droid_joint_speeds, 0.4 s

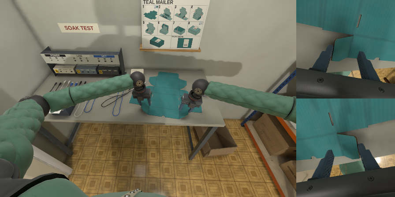R joints 68 45 -91 109 73 -70 65, 684 -128 60, 0 18 -98, 0 -98 -18, 53. L joints 50 44 -68 110 66 -82 59, 685 137 62, 0 -19 -98, 0 -98 19, 53. Torso joints 779. Base. Head 10 48. Camera 140 14 736, 66 12 -75, 18 -98 0

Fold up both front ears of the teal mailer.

[-0.14, 0.02, 0.15, -0.03, 0.22, 0.41, -0.18, 0.75, -0.15, -0.03, 0.17, -0.04, 0.23, 0.35, -0.14, 0.75, -0.001, 0.000, 0.000, 0.000, 0.00, 0.00]
